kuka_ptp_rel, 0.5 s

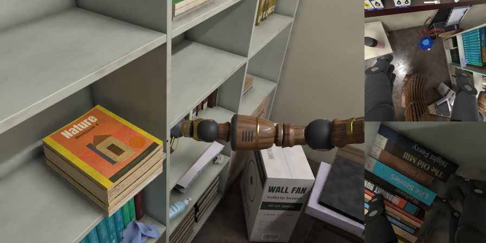R joints 20 41 57 -23 -14 32, 690 -739 155, 81 -54 -21, 43 33 84, 126, tips 0 -95 133, 23 68 146, 0 68 146, -23 23 148. L joints 29 107 127 -67 80 -27, 418 376 491, 39 -12 -91, 40 -87 29, 126, tips 0 76 145, 23 -74 147, 0 -74 147, -23 -74 147. Torso joints 622. Camera 765 152 861, -17 -77 -61, -98 20 3

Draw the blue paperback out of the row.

R: PTP_REL {A1 -2.57, A2 -2.48, A3 0.29, A4 -40.04, A5 -3.11, A6 25.13}
R: SET_ring({ring_x 0.0, ring_y -3.1, ring_z -1.3})
L: PTP_REL {A1 -0.85, A2 1.46, A3 -0.17, A4 0.80, A5 -1.38, A6 -0.59}
